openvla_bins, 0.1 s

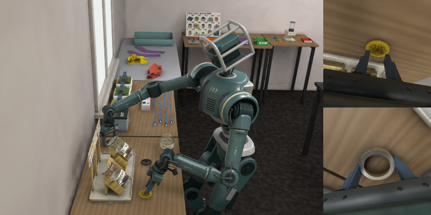R -314 209 2241, -2 90 44, -64 33 -69, 73. L -67 395 1812, -45 80 39, 0 44 -90, 34. Base. Camera 1193, 2 -90 -44

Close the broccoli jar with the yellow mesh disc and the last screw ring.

128 128 128 128 128 128 143 126 131 130 128 128 128 23 128 128 128
